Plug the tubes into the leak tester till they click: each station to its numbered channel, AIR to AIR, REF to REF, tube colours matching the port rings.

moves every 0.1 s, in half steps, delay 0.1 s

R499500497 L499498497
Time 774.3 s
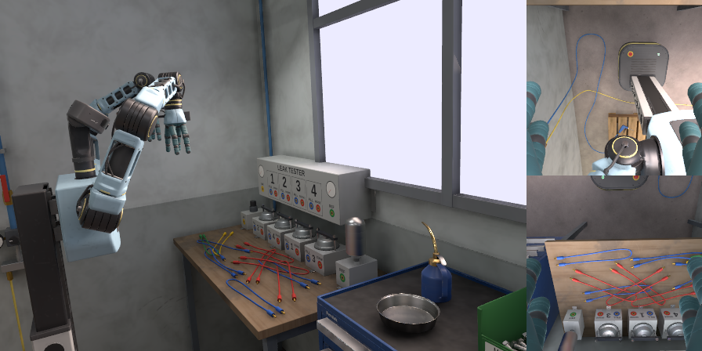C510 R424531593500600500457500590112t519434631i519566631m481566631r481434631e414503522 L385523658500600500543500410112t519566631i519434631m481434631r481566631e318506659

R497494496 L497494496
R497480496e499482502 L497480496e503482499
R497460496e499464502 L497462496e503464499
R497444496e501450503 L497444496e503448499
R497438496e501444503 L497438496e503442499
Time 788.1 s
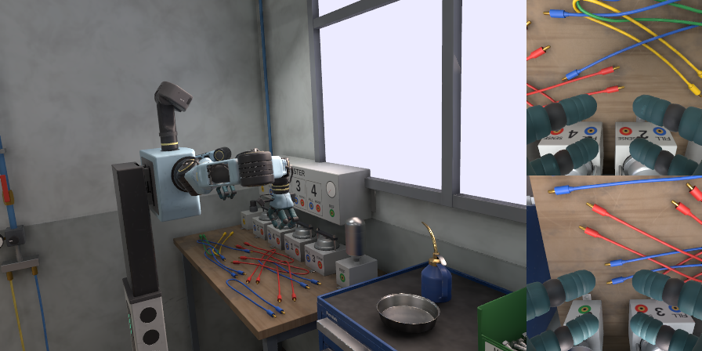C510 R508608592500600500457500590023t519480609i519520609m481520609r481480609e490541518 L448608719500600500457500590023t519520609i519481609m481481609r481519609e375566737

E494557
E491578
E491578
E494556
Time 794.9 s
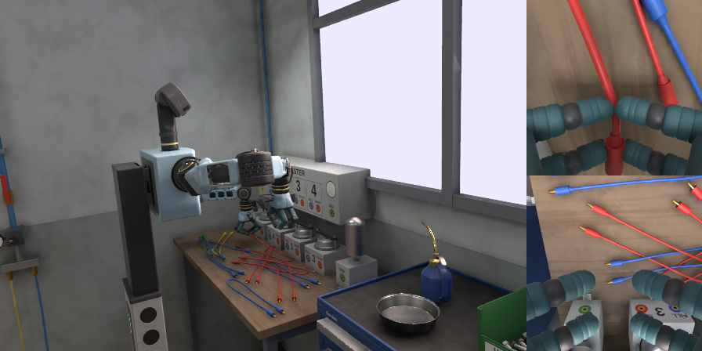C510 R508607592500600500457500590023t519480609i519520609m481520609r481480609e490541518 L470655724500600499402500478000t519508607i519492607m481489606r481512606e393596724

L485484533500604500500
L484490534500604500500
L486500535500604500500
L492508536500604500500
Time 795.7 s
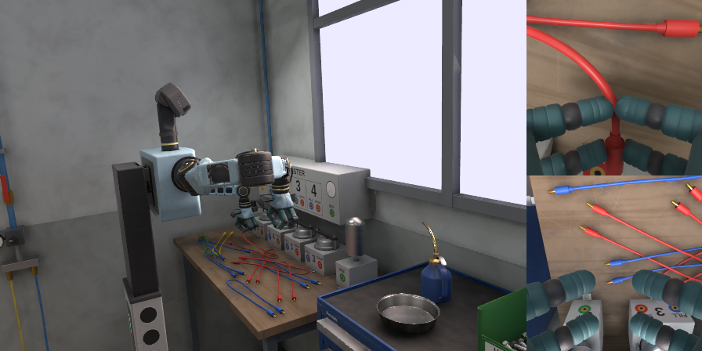C510 R508607592500600500457500590023t519480609i519520609m481520609r481480609e490541518 L468655735499600499437500577000t519508608i519492607m481489606r481512606e393588730

L525542518503536499500
L515526510
hold
hold
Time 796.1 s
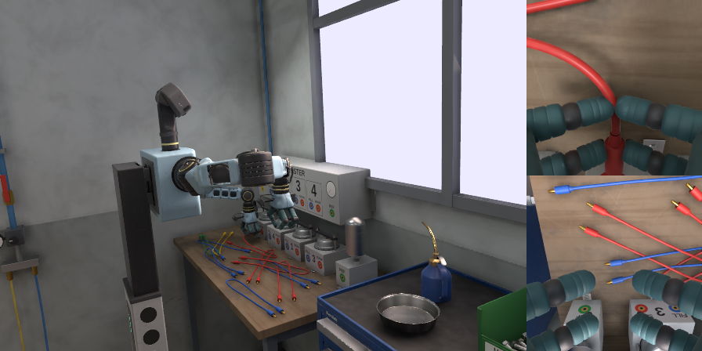C510 R508607592500600500457500590023t519480609i519520609m481520609r481480609e490541518 L472662738499600500454500589000t519508608i519492606m481489606r481512606e398590728

L498500499501502498500
hold
hold
hold
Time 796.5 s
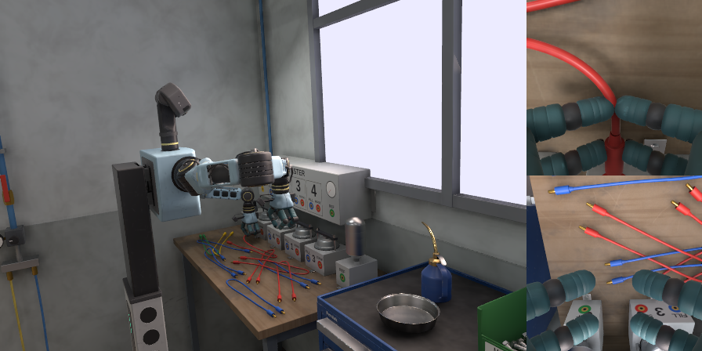C510 R508607592500600500457500590023t519480609i519520609m481520609r481480609e490541518 L472662738500600500455500589000t519508608i519492606m481489606r481512606e398590728

L502500501
L506502505
L512502508
L516500508
L518500509
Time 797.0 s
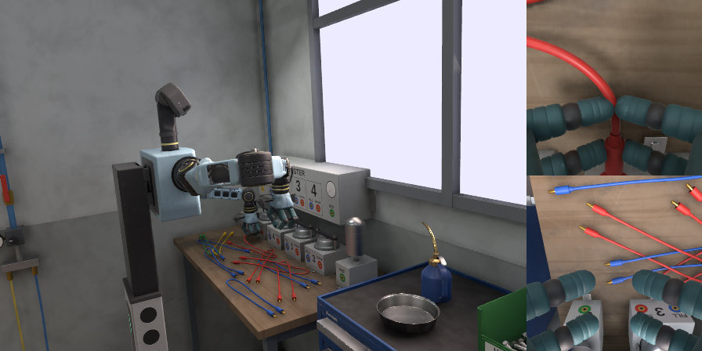C510 R508607592500600500457500590023t519480609i519520609m481520609r481480609e490541518 L473662739499600500455500589000t519508608i519492606m481489606r481512606e399591728

L519498507
L516498508
L518498509
L522498510
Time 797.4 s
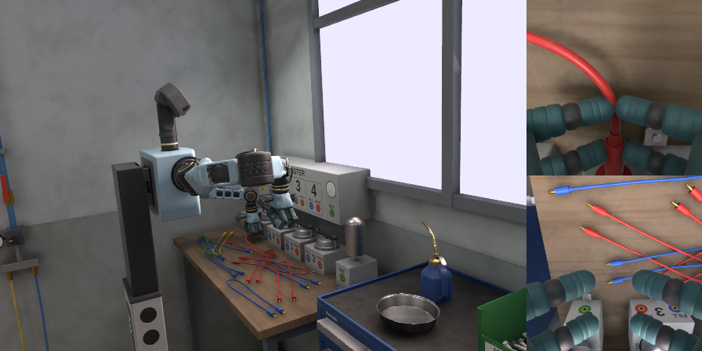C510 R508607592500600500457500590023t519480609i519520609m481520609r481480609e490541518 L475662740499600500455500589000t519508608i519492606m481489606r481512606e402591727

L525500512
L523500511
L525498512
L525498512
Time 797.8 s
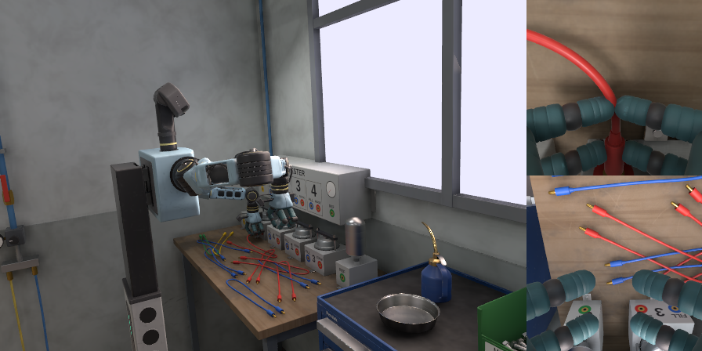C510 R508607591500600500457500590023t519480609i519520609m481520609r481480609e490541518 L477662741500600500455499589000t519508608i519492606m481489606r481512606e405591726

hold
L518500509
L518500509498500499500
hold
